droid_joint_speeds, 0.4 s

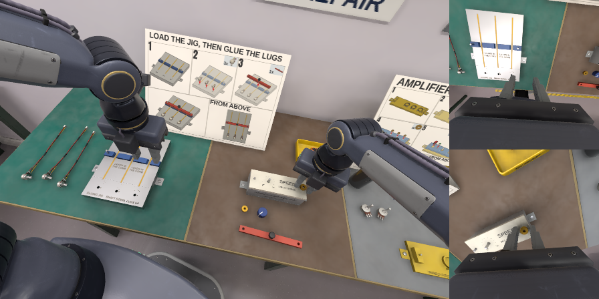R joints 37 45 48 95 -58 68 -139, 495 -259 70, 0 0 -100, -13 -99 0, 25. L joints -43 16 -22 118 -16 55 44, 351 122 163, 0 0 -100, 22 -98 0, 37. Torso joints 536. Base. Camera 178 -111 575, 54 16 -83, 40 -91 8

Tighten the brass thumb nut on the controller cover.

[0.00, 0.00, 0.00, 0.00, 0.00, 0.00, -0.02, 1.00, 0.00, 0.00, 0.00, 0.00, 0.00, 0.00, 0.00, 0.67, 0.000, 0.000, 0.000, 0.000]
